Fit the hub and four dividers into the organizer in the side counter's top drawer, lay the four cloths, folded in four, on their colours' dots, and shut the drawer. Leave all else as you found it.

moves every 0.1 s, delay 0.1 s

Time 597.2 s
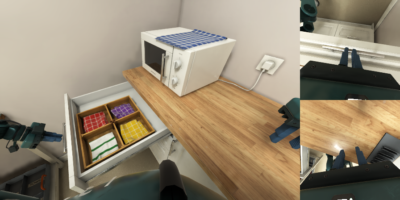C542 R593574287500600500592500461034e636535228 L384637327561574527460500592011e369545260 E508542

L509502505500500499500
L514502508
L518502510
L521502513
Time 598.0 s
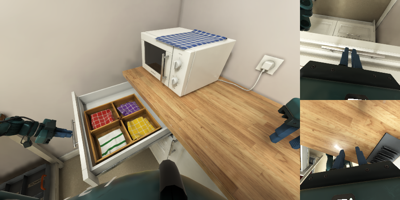C542 R593574288500600500592500461034e636535228 L395637334562573528459500591011e370546264 E508542

L535502521
L534502520
L533502520501501499500
L533502520
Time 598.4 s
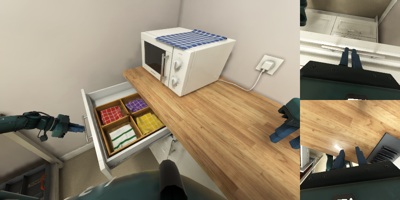C542 R593574288500600500592500461034e636535228 L410637343563572528459500591011e373547272 E508542

L533502521500500498500
L533502521
L533502520501500499500
L533502520
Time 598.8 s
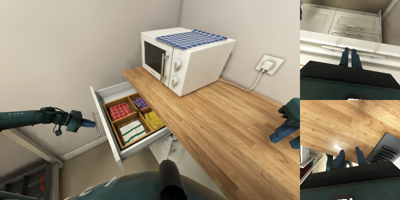C542 R593574288500600501592500461034e636535228 L421637350565570528459501591010e376549278 E508542

L533502521500500499500
L533502521500500499500
L533502521501500499500
L532502520501500499500e518503524
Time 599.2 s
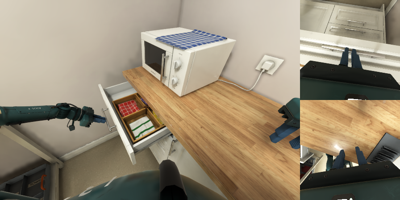C542 R593574288500600501592500461034e636535228 L434637357566569529459500591011e381551286 E508542

L532502520500500499500e519504523
L532503521500500499500e520507522
L532503521e521507521
L532503520501500499500e521506519
